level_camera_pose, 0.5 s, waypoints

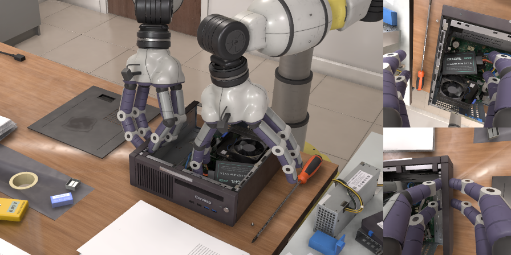R -80 850 1225, -1 93 -37, -84 20 51, 9, tips 29 -20 234, 29 16 232, -29 19 232, -29 -7 232. L 149 843 1123, 21 98 -2, -92 21 32, 202, tips 29 116 235, 29 -115 234, -29 -116 235, -29 115 234. Camera 930, 1 55 84, 100 -2 0
R480712556499593463416520551009t500500500i500500500m500500500r500500500 L537711531521598498408521532202t500500500i500500500m500500500r500500500

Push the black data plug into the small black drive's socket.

R480712556500592462417521551000t500531484i501462479m501462480r501531483 L537713531520598499407519532201t500499500
